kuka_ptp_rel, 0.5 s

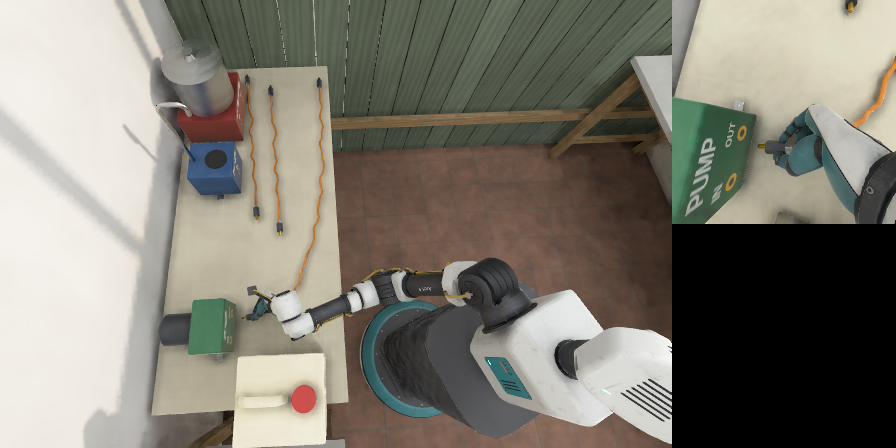R joints 19 21 82 4 -77 136, 553 -442 868, 75 17 -64, -36 -72 -60, 7, tips 15 31 124, 15 63 125, 6 45 63, -10 43 56, -22 42 51. Torso joints 396. Base. Camera 384 -223 2021, -18 -31 -93, -89 46 2

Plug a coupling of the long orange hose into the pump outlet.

PTP_REL {A1 1.34, A2 -0.61, A3 -1.83, A4 -1.38, A5 -0.29, A6 3.87}
GRIP(0.0)
SET_thumb({thumb_x -0.9, thumb_y 1.0, thumb_z 0.1})
SET_index({index_x 0.5, index_y -1.8, index_z -0.2})
